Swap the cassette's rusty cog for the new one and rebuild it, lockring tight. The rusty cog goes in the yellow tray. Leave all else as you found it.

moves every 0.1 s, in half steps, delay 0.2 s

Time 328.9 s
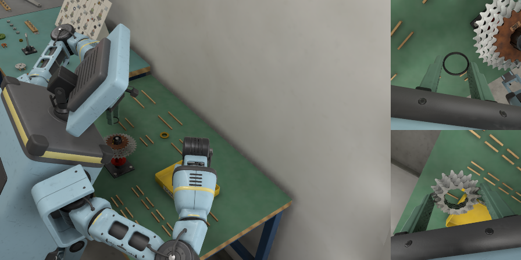C540 R512751459500600500401500512075e505721386 L438763566500600500469500405039e387709620

L480588577
L485580564
L491572542
L496566521
L499556508
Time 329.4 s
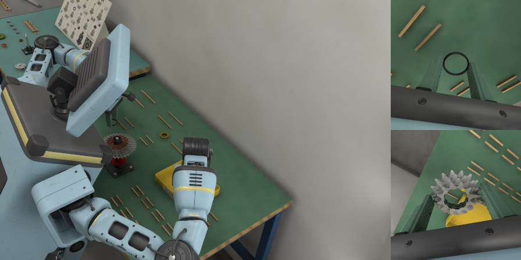C540 R512751459500600500401500512075e505721386 L432785588499600500469500405039e366724623

L498546501
L500534497e506506501
L502522499e506498501
L500510500e504500499
L500506500
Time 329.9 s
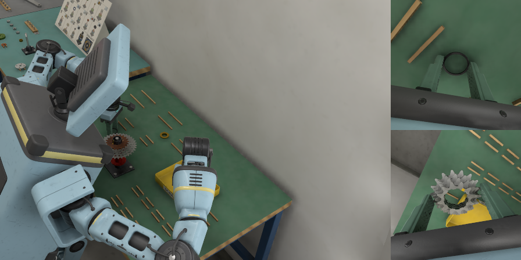C540 R512751459500600500401500512075e505721386 L432798590500600500469500405039e365729624

hold
hold
L500500500500500500500
hold
hold
hold
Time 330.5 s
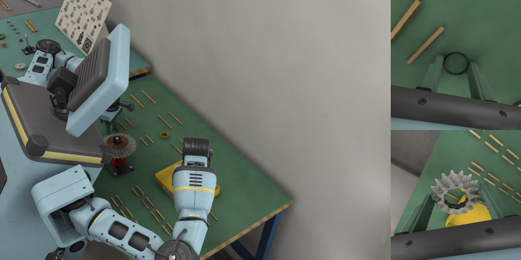C540 R512751459500600500401500512075e505721386 L432799590500600501469501405039e365729624

L500500500500500500510
L500500500500500500509
hold
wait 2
L500486500498500501500
L500468500
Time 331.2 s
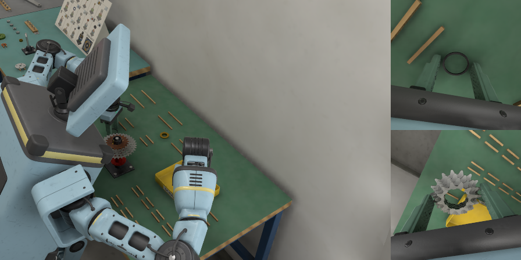C540 R512751459500600500401500512075e505721386 L432799590500600501469501405048e365729624

L502452499
L501440494500500500540
L504428482500498500540
L509420466500496500540
L515408446501494502529e546452498
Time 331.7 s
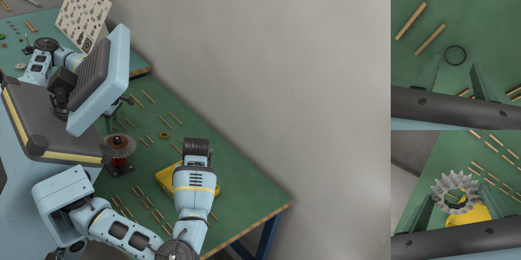C540 R512751459500600500401500512075e505721386 L432789589500600500469500405049e364726623

L517400430501492502500e562438493
L522408413500492500500
L526424398498490501500
L528446387500488503500
L531464382501486502500e617436450
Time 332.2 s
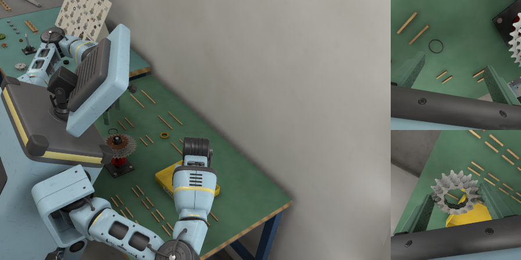C540 R512751459500600500401500512075e505721386 L437764573501600500475501403092e378713622

L528478391500488500500
L523486410499490498500
L518508437499492498500
L512532459
L506546478498498501500
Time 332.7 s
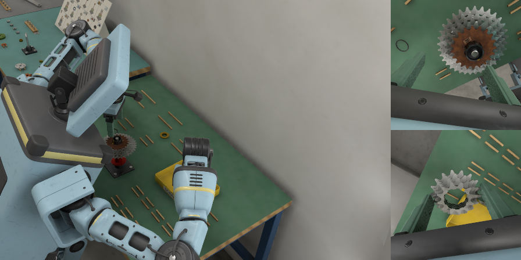C540 R512751459500600500401500512075e505721386 L444754543500600501486500401092e406698610

L502546493
L500538500
L500526503e501506502
L500514500
L500504500
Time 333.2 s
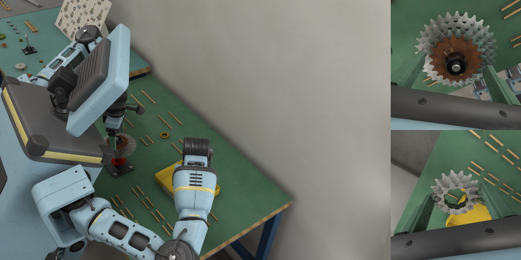C540 R512751459500600500401500512075e505721386 L446764538499600500488500401092e414702607

hold
hold
L500498500
L500498500500500500478
hold
hold
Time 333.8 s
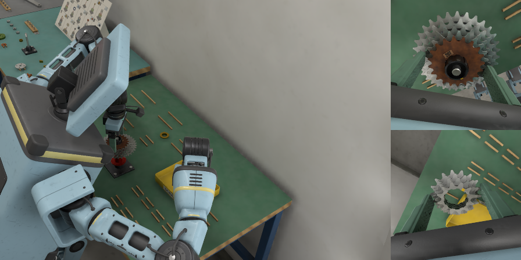C540 R512751459500600500401500512075e505721386 L446766538499600500488500401092e414702607

hold
hold
hold
L500482500
L500462500
L504448499502498499500
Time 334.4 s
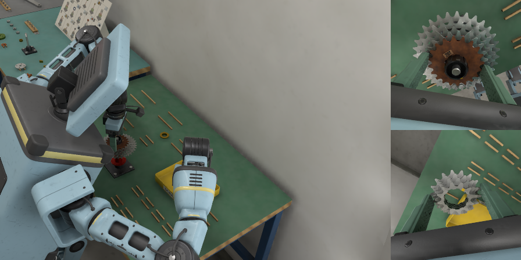C540 R512751459500600500401500512075e505721386 L446765538499600500488500401082e414702607

L514446495500494500500
L532464489500488500500
L552488483500482500500
L576508475500474500500
L594518469502466499500
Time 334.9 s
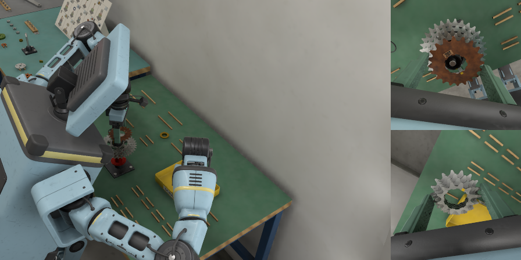C540 R512751459500600500401500512075e505721386 L451754536500600500495500400082e414696604

L606528465500460497500e566502438
L614532462500458497500
L616540461500458497500
L614550462500458497500
L611556464500460497500
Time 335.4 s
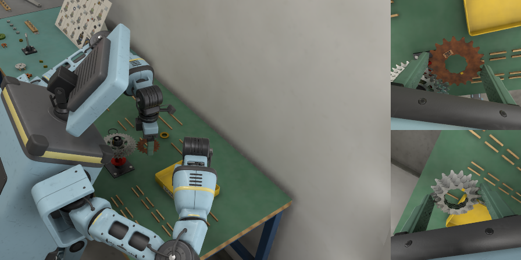C540 R512751459500600500401500512075e505721386 L478760527499600500529500404082e431697590

L606558465500462497500
L596556468500464497500
L584552472500470497500
L564552479500478497500
L542554486500484497500
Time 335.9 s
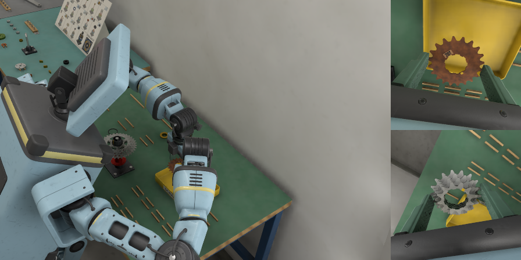C540 R512751459500600500401500512075e505721386 L506775518499600500561501421082e447709569

L521544494e510538483
L506528498e504532499
L502514499
hold
hold
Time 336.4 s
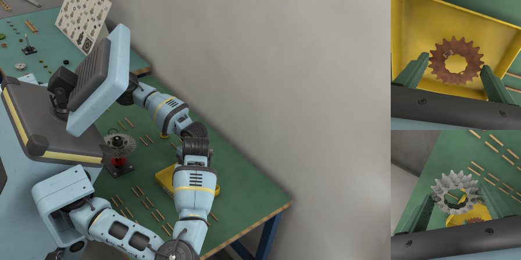C540 R512751459500600500401500512075e505721386 L514787516500600500568500427082e452720559

hold
L490514500
L483528500
L487538500
L496542501
L500536500
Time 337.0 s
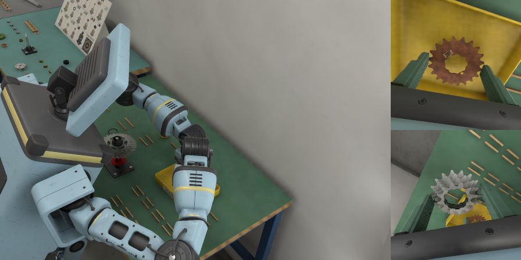C540 R512751459500600500401500512075e505721386 L513790516500600500568500427082e452721561

L500522500
L500510500
hold
hold
hold
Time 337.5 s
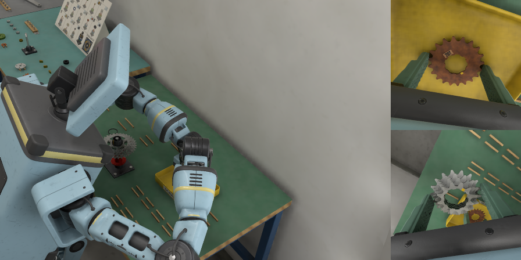C540 R512751459500600500401500512075e505721386 L512798516500600500568500427082e452726561

L500502500
L500506500
L500500500
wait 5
L500498500
L500498500500498500510
hold
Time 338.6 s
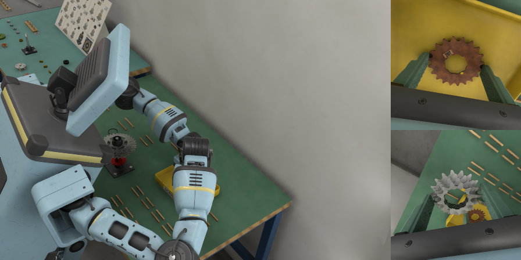C540 R512751459500600500401500512075e505721386 L512798516500600500568500427082e452726561

L500500500500500500500
hold
L498496501
L498482501
L500464500
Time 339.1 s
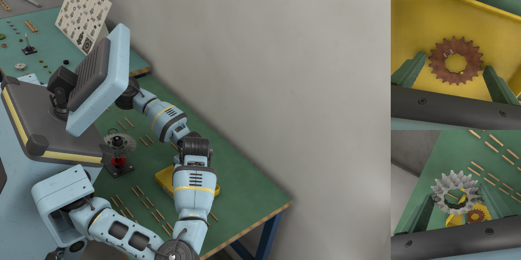C540 R512751459500600500401500512075e505721386 L512798516500600500568500427092e452726561

L500448500
L497438502500502500500
L487436510500510500500
L474438519500520500500
L455438536500532500500
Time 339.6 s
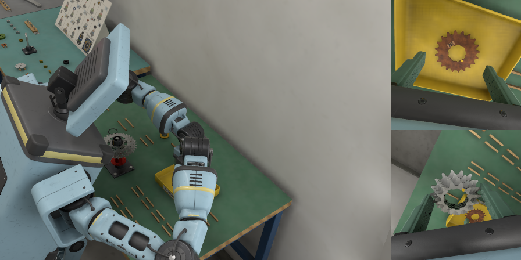C540 R512751459500600500401500512075e505721386 L511785516500600500567500426092e451719562

L439434548500544500500
L426430561502554499500
L418426564502560499500
L413430568500564500500
L408438571500568500500
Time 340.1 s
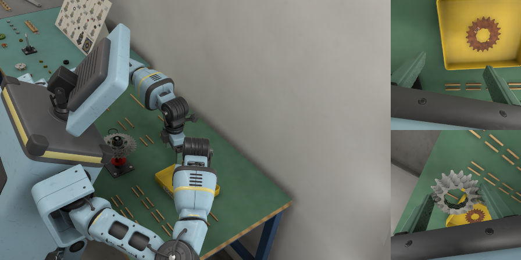C540 R512751459500600500401500512075e505721386 L496766528503600501534500406092e442708579

L405456576500572500500e413486588
L400474580500574500500
L396488581498576501500
L396498581498578501500
L397502582497578500500e380530567
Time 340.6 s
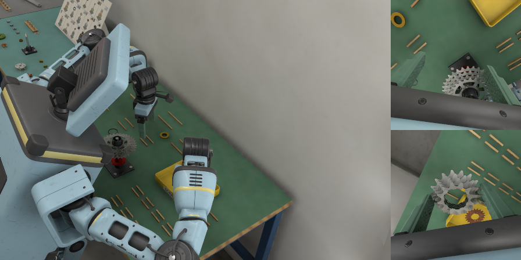C540 R512751459500600500401500512075e505721386 L470754548505600499469501405092e420703603

L397502582497578500500
L396508581497578500500
L397518580497576500500
L399532578496574501500
L400542577496574501500e352546503
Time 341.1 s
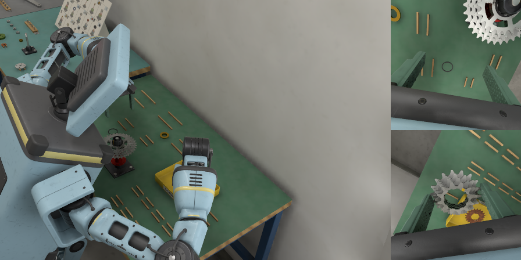C540 R512751459500600500401500512075e505721386 L442755570505600495413502450092e386713621

L405548574497570500500e359540488
L408550571497568500500e368536474
L410552570497568500500e377530462
L410552570497568500500
L410552570498566501500
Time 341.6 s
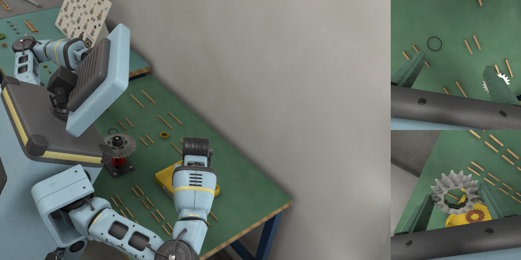C540 R512751459500600500401500512075e505721386 L415767591500600491401501514092e347725620

L411552572500566500500
L414550569500564500500
L421546564500560500500
L438546551500548500500
L456550535500534500500e476506478
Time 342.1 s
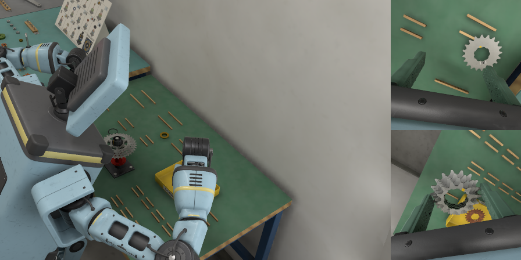C540 R512751459500600500401500512075e505721386 L390781609494599491427501569092e320729606

L477546520500520500500
L492534509
L497520502501502502500
hold
hold
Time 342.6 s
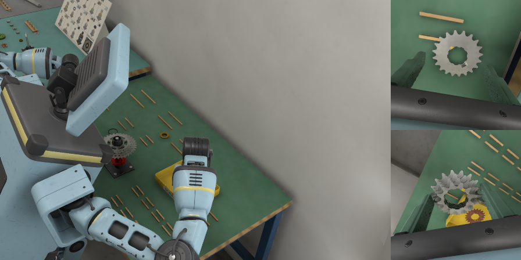C540 R512751459500600500401500512075e505721386 L381792616491599493444501583092e313730600

L502500499502484499500
L502500499502468499500
L502500499502456499500
L503502500503450498500
L500502500503446498500e489508488
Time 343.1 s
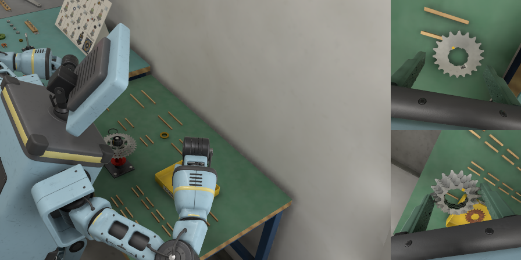C540 R512751459500600500401500512075e505721386 L382792616493599492432501573092e313729600

L500500500503446498500
L502500499503446498500
L500502500502446499500
L500502500503448500500
L501502502503448500500e494506495
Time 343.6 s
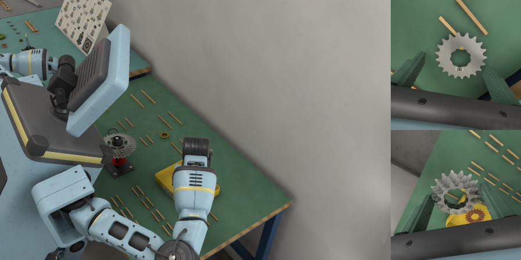C540 R512751459500600500401500512075e505721386 L382793616499600494405501530092e310730597

L498502501503446500500
L498502501504446502500
L499504498504446502500
L500502500504446502500e498504497
L498500501504446502500
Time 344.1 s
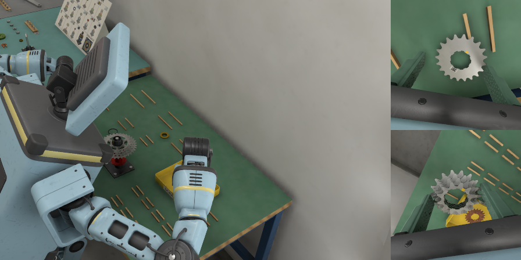C540 R512751459500600500401500512075e505721386 L382793616501600497402500480092e309730596

L498500501504446502500
L498500501504446502500
L498502501502448503500e505504504
L500502500502448503500
L499502498502446503500
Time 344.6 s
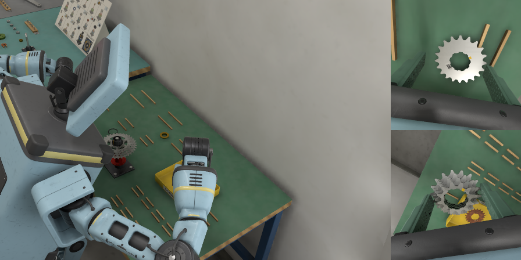C540 R512751459500600500401500512075e505721386 L381793616500600502425501434092e308730595

L497502500501446504500e501502504
L497502500501446504500
L497502500501446504500
L497502500501446504500
L497500500501446504500e508506507
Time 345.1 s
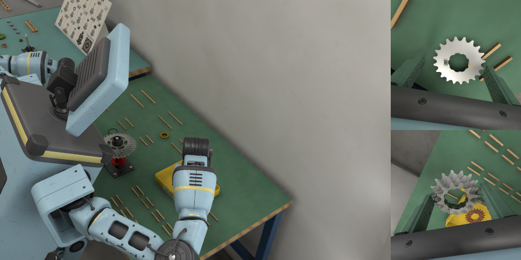C540 R512751459500600500401500512075e505721386 L381794616496600502467501406092e309730596

L499500498499446506500
L499502498499446506500
L498502497499446506500
L499500498499448506500
L499500498498448504500e502506503
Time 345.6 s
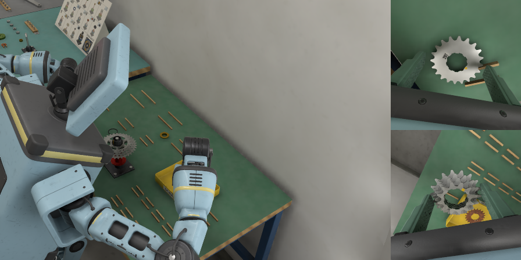C540 R512751459500600500401500512075e505721386 L380795616492600499518500402092e311730598

L499504498500456503500
L499508498500466503500
L499512498498482501500
L499514498
L497510500500500500500
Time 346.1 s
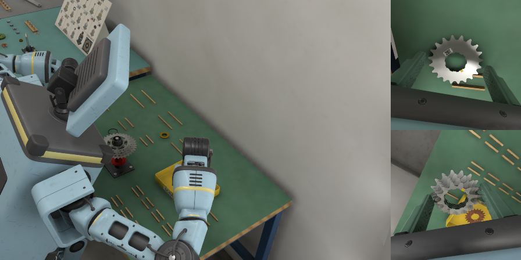C540 R512751459500600500401500512075e505721386 L380796615490599494555501416092e312731599

hold
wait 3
L500498500500500500478
hold
hold
hold
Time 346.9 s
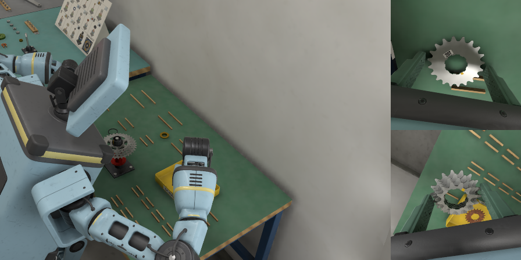C540 R512751459500600500401500512075e505721386 L380797615490599494555500417092e312731599

hold
hold
L500484500
L500468500
L504456499
L509452498500502500500
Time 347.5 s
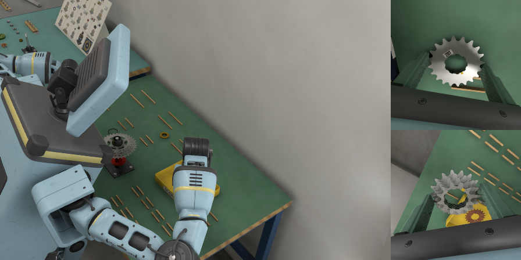C540 R512751459500600500401500512075e505721386 L380796615490599494555500417082e312731599

L520454497500506500500e511508514
L532460493502510499500
L549464488502512499500
L564466482500514497500
L582464473500518497500
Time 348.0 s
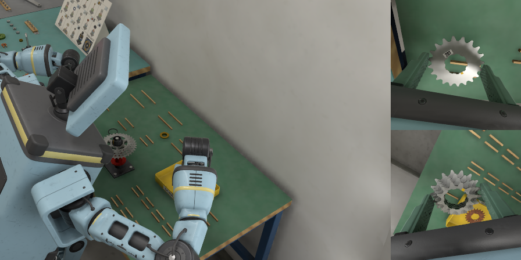C540 R512751459500600500401500512075e505721386 L384784615491599495552501415082e314731601

L595460464500520497500
L602460449502522499500
L605460436502522496500
Re498500501 L604458422502520496500e627472542
L598458411500520497500e636466531
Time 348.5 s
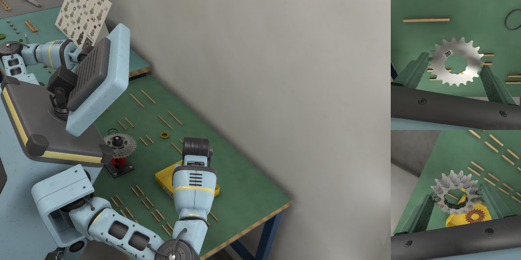C540 R512751459500600500401500512075e505721386 L407774606492600497537501407082e336728616

L592460399500520497500e640462517
L582462389500520497500e642464503
L568464381500522497500e640458487
L557470380499522496500
L541472382499520496500
